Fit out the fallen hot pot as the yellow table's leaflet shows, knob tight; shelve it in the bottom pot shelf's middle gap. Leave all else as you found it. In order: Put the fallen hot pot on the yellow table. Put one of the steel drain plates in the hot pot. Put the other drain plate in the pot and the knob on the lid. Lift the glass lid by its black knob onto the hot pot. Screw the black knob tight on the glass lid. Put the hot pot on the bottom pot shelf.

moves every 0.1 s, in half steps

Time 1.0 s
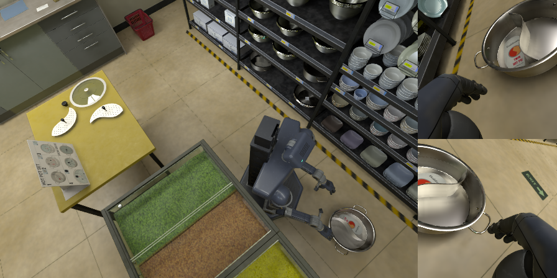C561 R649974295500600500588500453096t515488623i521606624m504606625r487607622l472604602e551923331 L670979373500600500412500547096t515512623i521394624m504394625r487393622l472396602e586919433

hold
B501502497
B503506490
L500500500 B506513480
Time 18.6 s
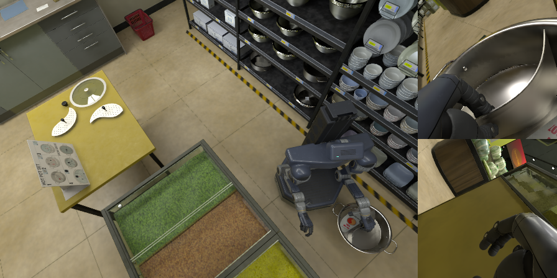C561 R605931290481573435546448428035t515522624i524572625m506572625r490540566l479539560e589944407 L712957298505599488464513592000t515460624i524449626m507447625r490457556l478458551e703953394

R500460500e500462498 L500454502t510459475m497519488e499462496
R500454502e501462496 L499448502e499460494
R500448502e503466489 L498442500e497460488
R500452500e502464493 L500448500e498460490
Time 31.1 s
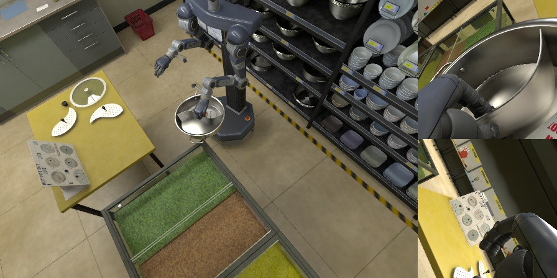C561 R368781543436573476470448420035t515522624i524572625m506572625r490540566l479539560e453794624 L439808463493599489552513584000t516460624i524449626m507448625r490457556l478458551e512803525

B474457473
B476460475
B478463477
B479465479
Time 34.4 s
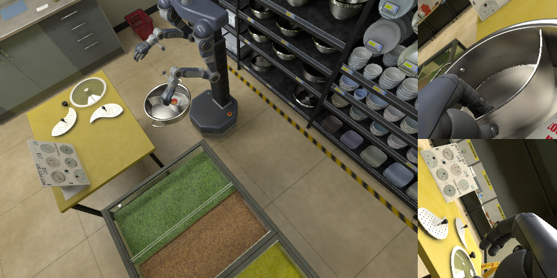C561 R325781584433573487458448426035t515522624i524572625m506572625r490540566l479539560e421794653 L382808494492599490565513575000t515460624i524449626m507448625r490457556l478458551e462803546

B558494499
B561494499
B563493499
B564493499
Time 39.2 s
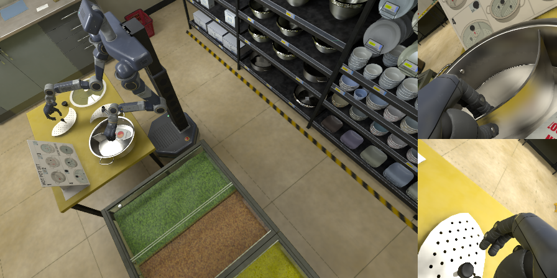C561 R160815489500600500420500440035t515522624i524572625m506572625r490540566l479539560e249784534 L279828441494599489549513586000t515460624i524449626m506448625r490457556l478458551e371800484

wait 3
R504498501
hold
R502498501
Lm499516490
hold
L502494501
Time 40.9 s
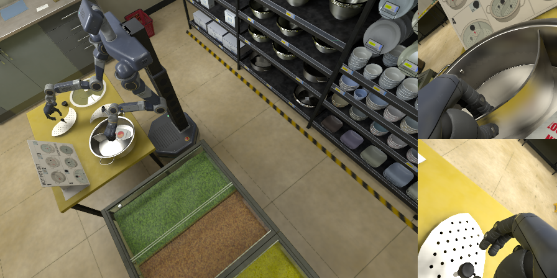C561 R160816489499600499420499440035t515522624i524572625m506572625r490540566l479539560e249784535 L279828441494599489549513586000t515460624i524449626m505448625r490457556l478458551e371800484

R513544503492500510500 L500502500498502500500t501491497i499505498m500503498
R511550503494500510500 L502502501500504500500t500501500i500499500m499499500
R504540501 L502498501500504500500t500502500i500498500m499498500
R502524500 L502482501t500503500i500497500m499497500
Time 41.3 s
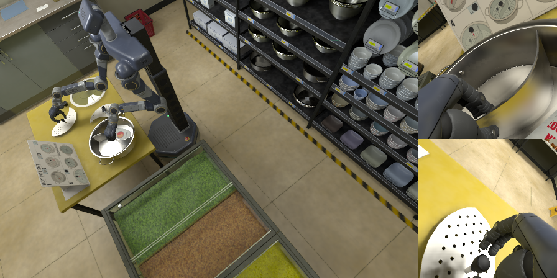C561 R161826489494600496420493440035t515522624i524572625m506572625r490540566l479539560e254789538 L279828441493599489551513585002t515463624i524446626m506445625r490457556l478458551e371800485

L502462501500500500500t500504500i500495500m500496500r500500501
L502440501500498500500t500513500i500483500m500487500r500501502l500501504
R502498501 L502430501500496500500t500515500i500483500m501484500r500502506l500501503
L500440502i500487499r500501504l501502506
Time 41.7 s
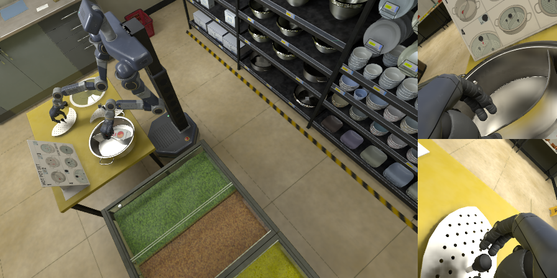C561 R161826490494600496420493441035t515522624i524572625m506572625r490540566l479539560e255789538 L279815441493599488550514586029t515475624i524431626m506431625r490459560l478460554e367801484

L500460502r500503504l501501504
L502480501r500502503l501501504
L502492500500498500500r500501503l500500502
L502498500r500500502
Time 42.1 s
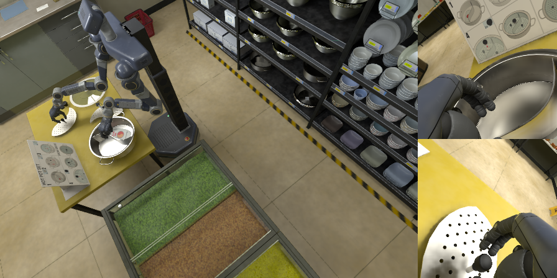C561 R161826489494600496420493441035t515522624i524572625m506572625r490540566l479539560e255789538 L279811441493599488549513586036t515479624i524428625m506428625r490461564l479461559e363802483

Lr500500502l500500501
Lr500500502
Lr500499501
L502500501r500499501
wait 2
Rt500504500i500496500m500496500 L502498501
Rt500512500i500488500m500488500
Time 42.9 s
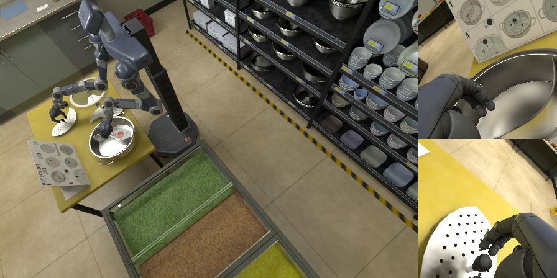C561 R161826489494600496420493441035t515522624i524572625m506572625r490540566l479539560e255789538 L279811441493599488549513586036t515479624i524428625m506428625r490460566l479461560e363802483

Ri500488500m500488500
Rm500492500
Rt501506498i499497499m500498498r500501499l500500499
Rt502517494i498493497m500494496r500500497l501500497
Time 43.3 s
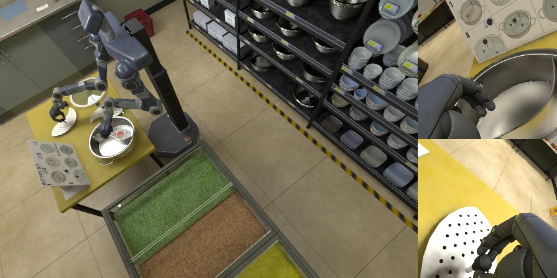C561 R161826489494600496420493441017t515530625i524562626m506562626r490540566l479539560e255789538 L279811441493599488549513586036t515479624i524428625m506428625r490460566l479461560e363802483

Rt503526489i498489495m500490494
Ri498488495r500500497l501501497
Rt502524491i498486495m499488495r500500497l501500497 L504500499500502500500
Rr500500497 L511498487498508500500
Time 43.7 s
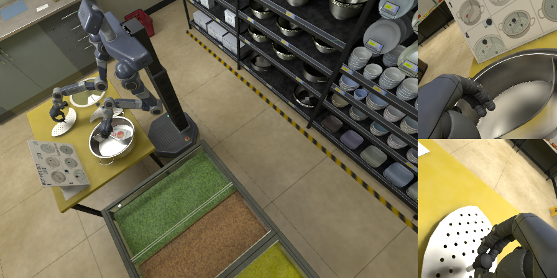C561 R161826489494600496420493440014t515533624i524562625m506561625r490540562l479539555e255789538 L279811441493599488550513585036t515479624i524428625m506428625r490460566l479461560e363802483

Rr500500497l500500498 L520496474494516500500
R502494501 L530498462490526500500
R502488501r500501497l500500498 L536498454490532502500
R508470498500498500500 L541496449489532505500
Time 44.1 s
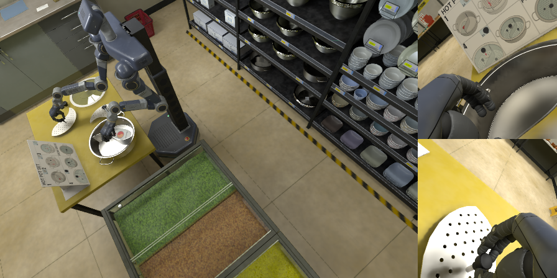C561 R161825490494600496420493440014t515532624i524562625m505561625r491540559l479539553e255789538 L285811431490598484566519573036t515479624i524428625m506428625r490460566l479461560e371800487

R519452495500492500500l500501498 L541496449489532505500
R545446489498482500500r499501498 L541496449489532505500
R572450482500472500500 L539496449489532505500
R585454479500466500500 L539496449489534507500
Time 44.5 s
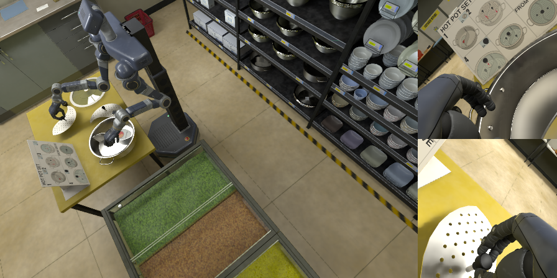C561 R170816487495600495428493431014t515532624i524562625m505561625r490541557l479540552e257791538 L293810421483596479579526556036t515479624i524428625m506428625r490460566l479461560e375798493

R589456478500464500500r500502499l500501499 L539498449489534507500
R589458478500464500500 L537496450489534507500
R589458478500464498500 L537496450492534508500
R587458478500464498500 L537496450492534508500
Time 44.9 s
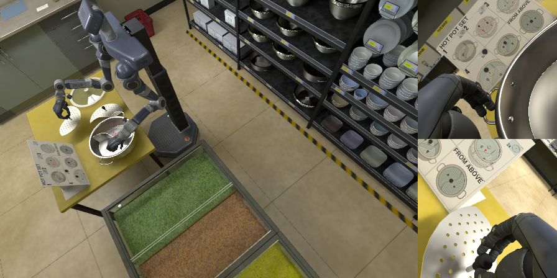C561 R192806482496600494452493413014t515532624i524562625m505561625r490543556l478541551e263794540 L302809408471593479589534529036t515479624i524428625m506428625r490460566l479461560e366801491

R587460478500464500500 L537496450492534508500
R589466478500462500500 L537498450492532508500
R589472478500462498500 L535498452494532508500
R590478480500464498500 L535496452494534508500
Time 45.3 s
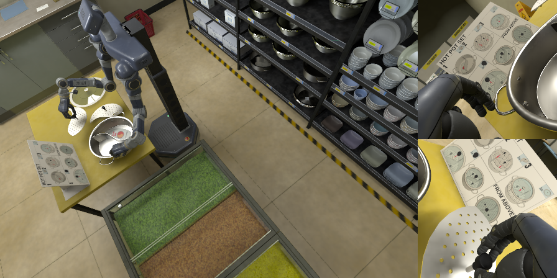C561 R211799477498600493478493403014t515532624i524562625m505561625r490543556l478541551e266795541 L309809397459590482591542505036t515479624i524428625m506428625r490460566l479461560e335801474

R590484480500464498500 L537494452494534508500e461468386
R589490478500464498500 L533494461495526505500e502478415
R589494478500464500500 L524496473497518505500e520488448
R588496480500464500500 L512498489e517496475
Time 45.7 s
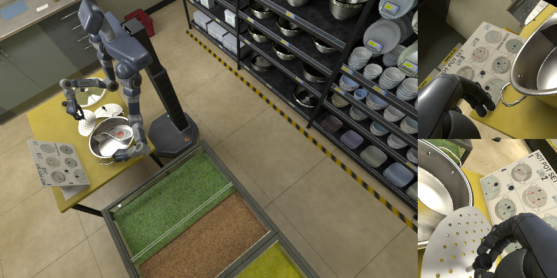C561 R231798471499600493505493400014t515532624i524562625m505561625r490543556l478541551e269796542 L314808389452587487587547487036t515479624i524428625m506428625r490460566l479461560e332796455

R586498481500464500500 L504498499
R586498481500466498500
R586498481500466498500
R588498480500464500500
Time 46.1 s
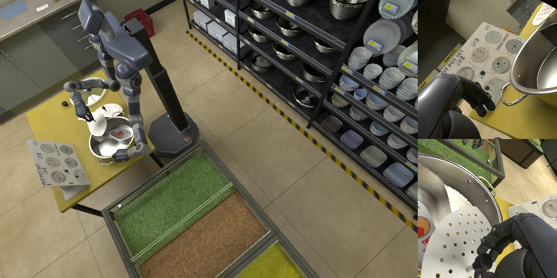C561 R250798467502600494531493405014t515532624i524562625m505561625r490543556l478541551e272797541 L314808389452587487588546487036t515479624i524428625m506428625r490460566l479461560e333796454

R587496478500464500500
R587496478500464498500
R586496481500466498500
R586498481500466500500
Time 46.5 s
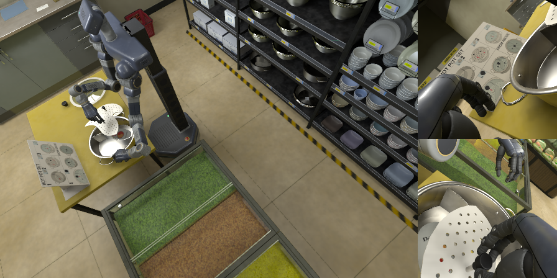C561 R269798462503600495555494417014t515532624i524562625m505561625r490543556l478541551e274797539 L314808389452587487588546487036t515479624i524428625m506428625r490460566l479461560e333796454

R582498482498466500500
R566496485498472499500
R547496490500482498500
R522498497500490500500
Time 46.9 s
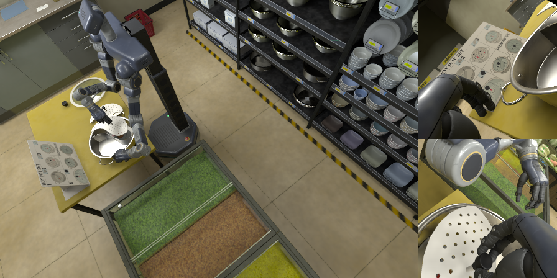C561 R282798458505600495570494429014t515532624i524562625m505561625r490543556l478541551e275796535 L314808389452587487588546487036t515479624i524428625m506428625r490460566l479461560e333796454

R506498500
hold
hold
L500498502
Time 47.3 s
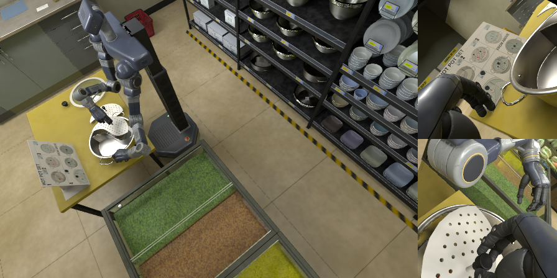C561 R282798458504600495570493429014t515532624i524562625m505561625r490543556l478541551e275795535 L314808389452587487588546487036t515479624i524428625m506428625r490460566l479461560e333796454

hold
R499496504
L499496504
hold
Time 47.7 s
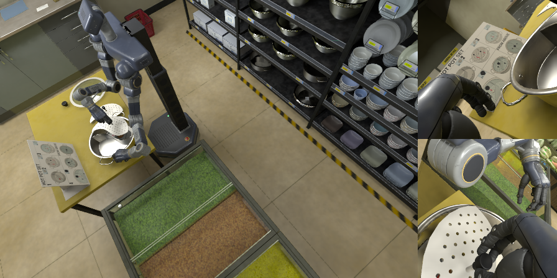C561 R282798458504600495570493429014t515532624i524562625m505561625r490543556l478541551e275795535 L314808389452587487588546487036t515479624i524428625m506428625r490460566l479461560e333796454

hold
hold
R508502500498514500500
R516506496498526500500
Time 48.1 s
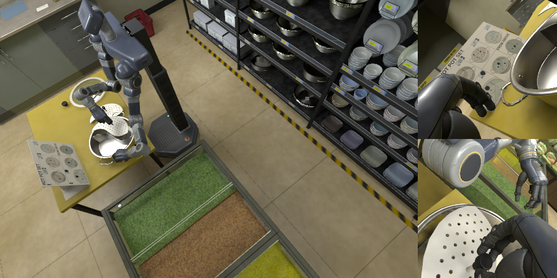C561 R283799458504600494565493424014t515532624i524562625m505561625r490543556l478541551e275796536 L314808389452587487588546487036t515479624i524428625m506428625r490460566l479461560e333796454

R521510495498532500500
R521512495496534501500
R517522496496528501500
R512534497498520500500 L500498502
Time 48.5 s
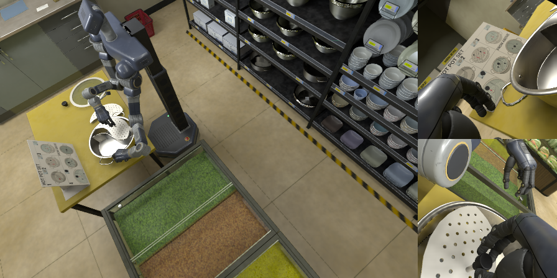C561 R287803456502600492547492412014t515532624i524562625m505561625r490543556l478541551e280799542 L314808389452587487588546487036t515479624i524428625m506428625r490460566l479461560e333796454

R506548500500512500500
R502558501
R500560502498500500500
R501560504t502526490m501490496
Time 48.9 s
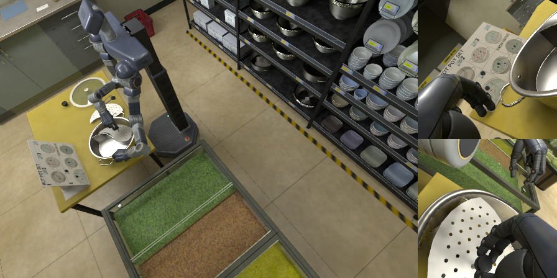C561 R288814456502600491544492411014t514530624i524560624m505559623r490543556l478541551e283801549 L314808389452587487588546487036t515479624i524428625m506428625r490460566l479461560e333796454

R499554502t503528489m501493498
R499540502
R500530502t504529489i498492498m500496500
R503530503
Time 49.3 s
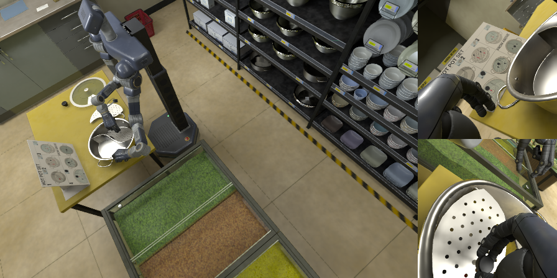C561 R287822456502599490544490411014t513530625i524559624m506559623r490543556l478541551e284802553 L314808389452587487588546487036t515479624i524428625m506428625r490460566l479461560e333796454

R503528503t505529489i498491497m500494499
Ri497488496m499489496
hold
R501512506
hold
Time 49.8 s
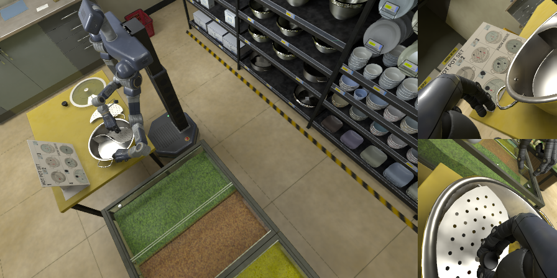C561 R287824455502599490544490411008t513536623i523559624m505559624r490543556l478541551e284802554 L314808389452587487588546487036t515479624i524428625m506428625r490460566l479461560e333796454

hold
hold
hold
hold
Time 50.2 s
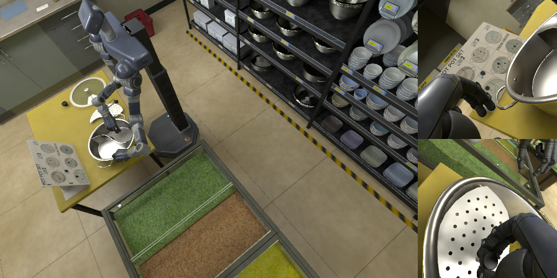C561 R287824455502599490544490411008t513535623i523559624m505559624r490543556l478541551e284802554 L314808389452587487588546487036t515479624i524428625m506428625r490460566l479461560e333796454

hold
hold
hold
hold
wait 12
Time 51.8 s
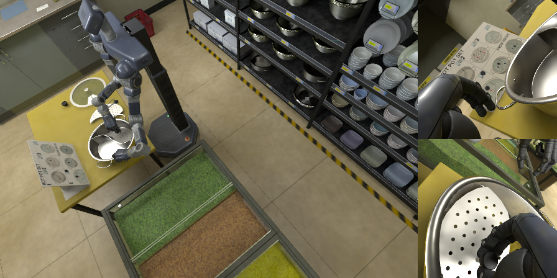C561 R287824455502599490544490411008t513535623i523559625m505559624r490543556l478541551e284802554 L314808389452587487588546487036t515479624i524428625m506428625r490460566l479461560e333796454

hold
hold
hold
hold
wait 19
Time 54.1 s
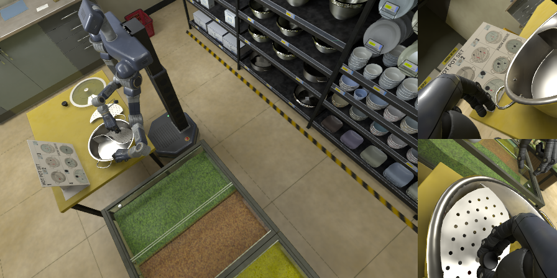C561 R287824455502599490544490411008t513536623i523559625m505559624r490543556l478541551e284802554 L314808389452587487588546487036t515479624i524428625m506428625r490460566l479461560e333796454

hold
hold
hold
hold
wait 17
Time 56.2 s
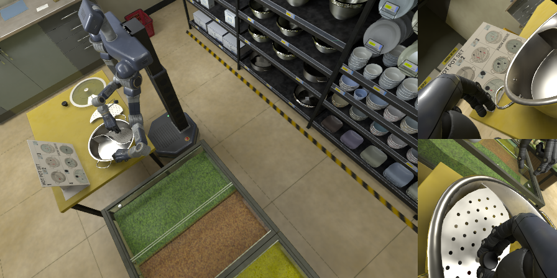C561 R287824455502599490544490411008t513536623i523559625m505559624r490543556l478541551e284802554 L314808389452587487588546487036t515479624i524428625m506428625r490460566l479461560e333796454

R500502506504492501500
R497498503507486502500
R494496500511486503500
R493492496514488505500t503523491i499488496m500489495
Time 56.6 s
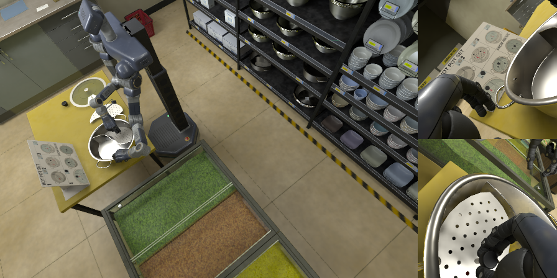C561 R286824455500600496552497414008t514536623i523560625m505559625r490543556l478541551e282801550 L314808389452587487588546487036t515479624i524428625m506428625r490460566l479461560e333796454

R494496493518490508500e490486451
R496500493520492507500
R499500496514494505500t502522491i497485495m500487494
R500498502504498501500
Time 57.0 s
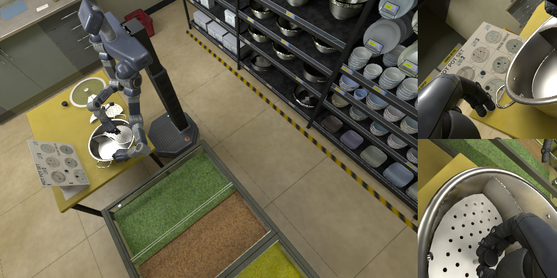C561 R285825454496600508556509418006t514538623i525560625m505557624r490543556l478541551e280799541 L314808389452587487588546487036t515479624i524428625m506428625r490460566l479461560e333796454

hold
hold
Rt502519492m501490495
Rt502518493i497486495
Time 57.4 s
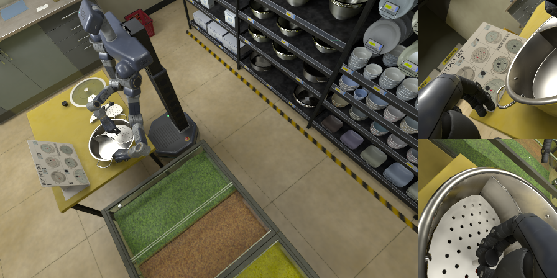C561 R285825454496600508556508417005t514538623i525559625m506557624r490543556l478541551e280799541 L314808389452587487588546487036t515479624i524428625m506428625r490460566l479461560e333796454

Ri497487495m500491496
Rt502517494
Rt502516494m500492496
R500502502498500500500i497489496
